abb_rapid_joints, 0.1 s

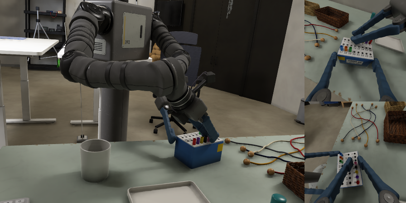R joints 49 46 -33 63 -112 93 -94, 665 -355 92, 30 65 -70, 91 -42 0, 16. L joints 62 -21 -89 59 30 -72 -87, 592 -330 59, 74 -34 -57, -42 -91 0, 119. Camera 887 -1040 372, -51 82 -27, 83 54 8
T_ROB_R: MoveAbsJ [49.3,46.3,-33.5,63.0,-111.6,92.7,-94.3], vmax, fine, tool0;
T_ROB_R: g_MoveTo 15.6;
T_ROB_L: MoveAbsJ [61.7,-21.3,-89.3,59.5,29.9,-71.6,-87.4], vmax, fine, tool0;
T_ROB_L: g_MoveTo 119.0;

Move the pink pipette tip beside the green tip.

T_ROB_R: MoveAbsJ [49.8,46.3,-33.9,62.7,-112.0,92.9,-94.2], vmax, fine, tool0;
T_ROB_R: g_MoveTo 6.6;
T_ROB_L: MoveAbsJ [61.7,-21.2,-89.3,59.5,29.9,-71.6,-87.4], vmax, fine, tool0;
T_ROB_L: g_MoveTo 108.0;
